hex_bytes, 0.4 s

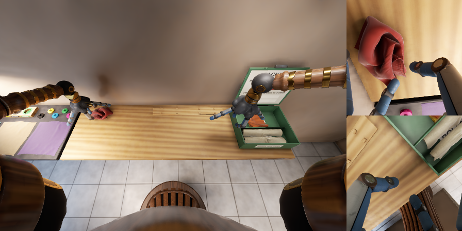R 367 662 413, 0 100 0, 0 0 -100, 39, tips 0 -29 179, 146 0 157, 0 30 179, -146 0 158. L -604 815 547, -1 100 3, 57 3 -82, 37, tips 0 29 179, 144 0 160, 0 -28 179, -146 0 158. Base. Head 0 56. Camera 871, 0 83 56, 100 0 0

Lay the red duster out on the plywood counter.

800800800800800800CC78008008008008008008008008008008008008108118BD8338008F2D368007EB8008128007E98008178008018077FF800800800800800
